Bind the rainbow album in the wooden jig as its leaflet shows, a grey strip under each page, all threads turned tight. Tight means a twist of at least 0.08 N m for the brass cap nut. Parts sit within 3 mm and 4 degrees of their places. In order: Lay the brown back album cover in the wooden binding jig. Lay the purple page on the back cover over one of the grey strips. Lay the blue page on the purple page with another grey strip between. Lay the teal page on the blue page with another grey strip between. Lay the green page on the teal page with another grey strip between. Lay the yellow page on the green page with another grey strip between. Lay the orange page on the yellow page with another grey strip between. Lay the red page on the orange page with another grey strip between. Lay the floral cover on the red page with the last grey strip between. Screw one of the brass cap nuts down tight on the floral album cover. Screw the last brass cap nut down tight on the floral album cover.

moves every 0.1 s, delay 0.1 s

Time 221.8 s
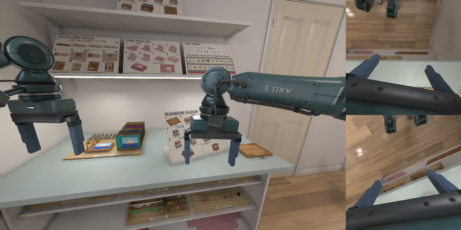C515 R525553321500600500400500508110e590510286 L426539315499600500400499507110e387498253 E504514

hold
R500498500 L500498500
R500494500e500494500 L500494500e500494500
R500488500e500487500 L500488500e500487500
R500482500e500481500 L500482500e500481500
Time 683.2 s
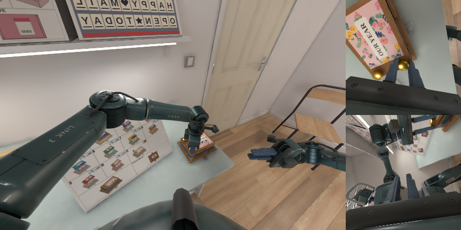C539 R567590307400499497499600500016e632547249 L524624338500600501470501405023e456546315 E504539

L500500500499552499500
L500500500499552499500
L500500501499552499500e501498500
L500500501499552499500
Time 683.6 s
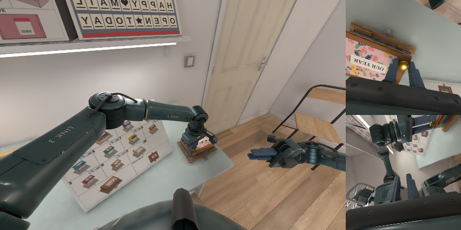C539 R567590307400499497499600500016e632547249 L524624338500600500409500459024e455547315 E504539

L501500501500552499500
L501500500500553499500
L501500500499549499500
L501500500499531500500
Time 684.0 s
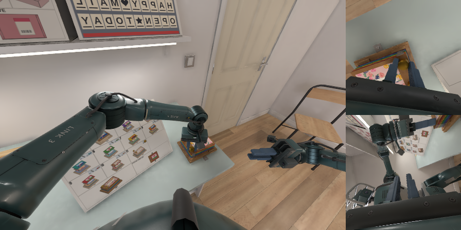C539 R567590307400499497499600500016e632547249 L524624338500600500403500523025e455547315 E504539

L501500500500512500500
hold
hold
hold
L501500499500500500513
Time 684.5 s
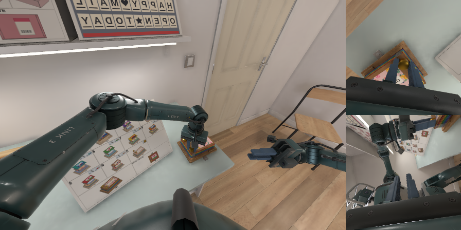C539 R567590307400499497499600500016e632547249 L524624338500600500409500541023e455548315 E504539

hold
hold
hold
hold
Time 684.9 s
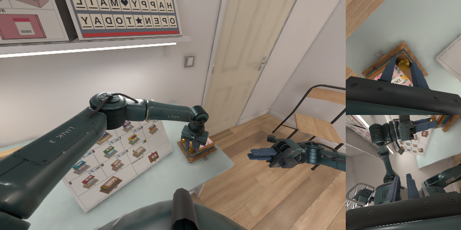C539 R567590307400499497499600500016e632547249 L524624338500600500409500541036e456548315 E504539

L499497501
L499492500
L500484497
L500477492
L501469484
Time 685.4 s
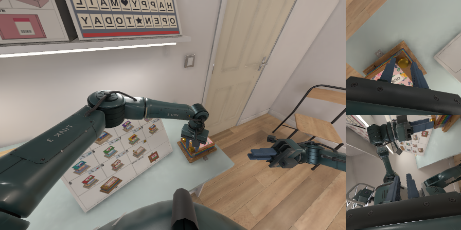C539 R567590307400499497499600500016e632547249 L524621337500600500409500541036e455546315 E504539

L501462476
L501458470
L501460468
L501467474500501501500
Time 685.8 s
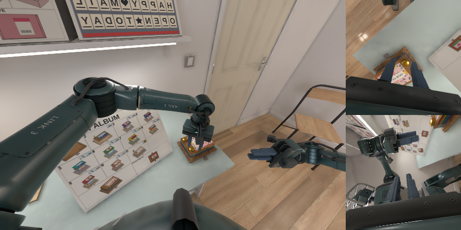C539 R567590307400499497499600500016e632547249 L524606328501600500409500541036e451536316 E504539

L500475481
L500486489
L500495495
hold
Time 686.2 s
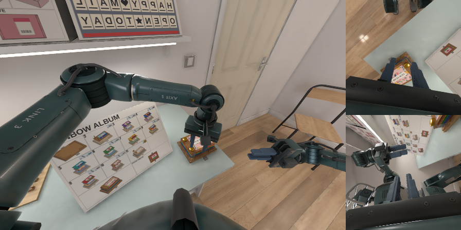C539 R567590307400499497499600500016e632547249 L525595319500600500409500541036e450530315 E504539

L501500500
hold
L500500500
hold
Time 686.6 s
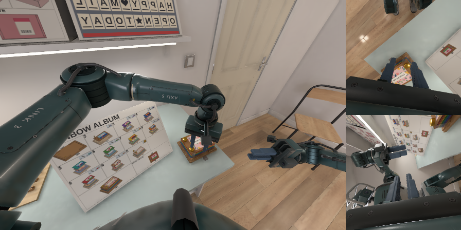C539 R567590307400499497499600500016e632547249 L525594319500600500409500541036e450530315 E504539

hold
hold
hold
hold
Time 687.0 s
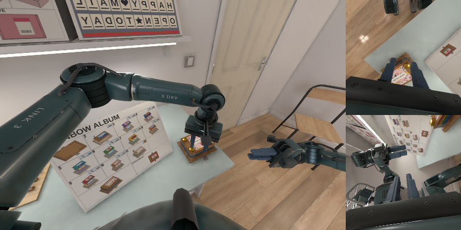C539 R567590307400499497499600500016e632547249 L525594319500600500409500541036e450530315 E504539

hold
hold
hold
hold
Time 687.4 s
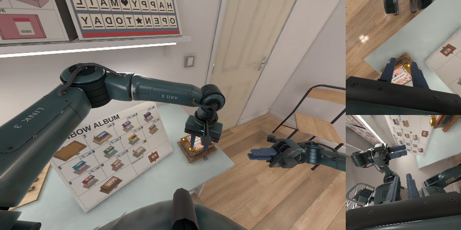C539 R567590307400499497499600500016e632547249 L525594319500600500409500541036e450530315 E504539

done
